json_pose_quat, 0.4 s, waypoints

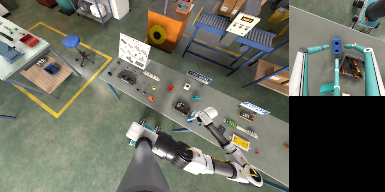R 380 -346 57, 0 0 -100, 25 97 0, 60, tips 0 -36 200, 32 18 200, -32 18 200. Base. Camera 31 15 1065, 32 17 -93, 46 -89 -1
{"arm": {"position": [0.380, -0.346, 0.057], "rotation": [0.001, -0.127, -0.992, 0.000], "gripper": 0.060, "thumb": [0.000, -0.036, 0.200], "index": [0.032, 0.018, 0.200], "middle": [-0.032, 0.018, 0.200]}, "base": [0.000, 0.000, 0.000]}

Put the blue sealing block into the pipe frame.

{"arm": {"position": [0.380, -0.346, 0.039], "rotation": [0.000, -0.127, -0.992, -0.001], "gripper": 0.017, "thumb": [0.000, -0.019, 0.199], "index": [0.017, 0.010, 0.200], "middle": [-0.017, 0.010, 0.200]}}
